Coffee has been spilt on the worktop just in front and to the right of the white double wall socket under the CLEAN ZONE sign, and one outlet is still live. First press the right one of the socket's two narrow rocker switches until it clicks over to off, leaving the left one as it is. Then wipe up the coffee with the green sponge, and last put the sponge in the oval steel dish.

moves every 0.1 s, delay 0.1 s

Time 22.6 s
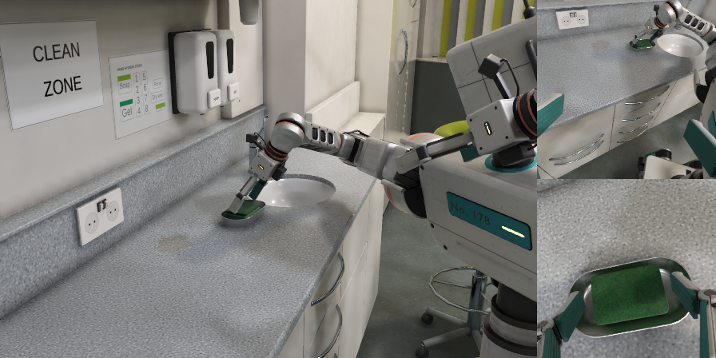C518 R481633616451584522542500591110e564608660 L566562461451553569583504556144e606595366

R522456488e492478498
R523462488e494479498
R519472490e496484499
R514481493
R508490496
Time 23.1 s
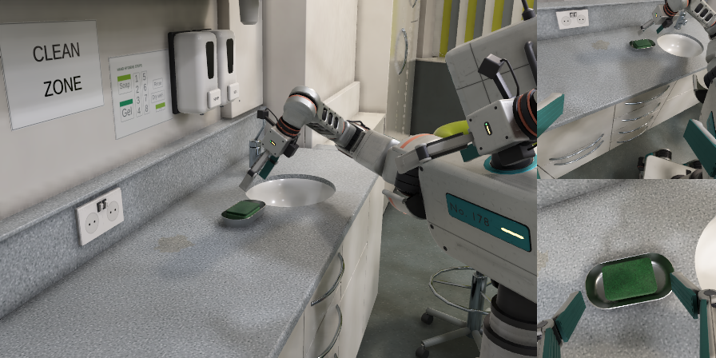C518 R489617612451584522542500591110e562600659 L566562461451553569583504556144e605595366

hold
hold
hold
hold
hold
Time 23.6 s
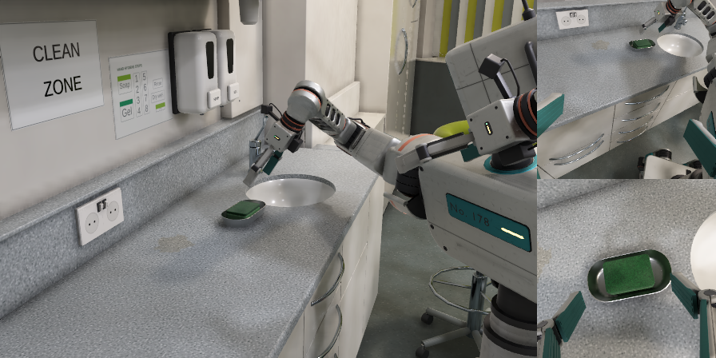C518 R490615611452585522542500591110e562600659 L566562461451553569583504556144e605595366

hold
hold
hold
hold
hold
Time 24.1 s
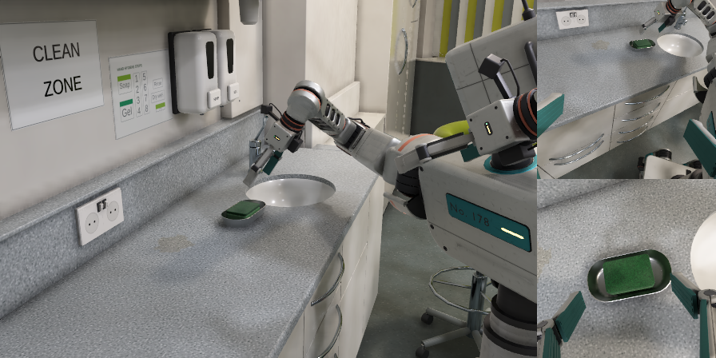C518 R490615611452585522542500591110e562600659 L566562461451553569583504556144e605595366

hold
hold
hold
hold
hold
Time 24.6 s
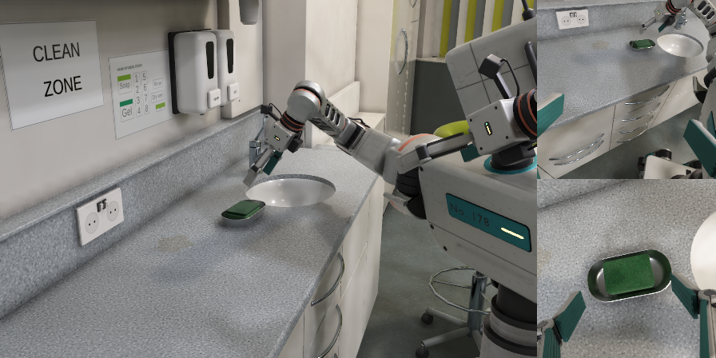C518 R490615611452585522542500591110e562600659 L566562461451553569583504556144e605595366

hold
hold
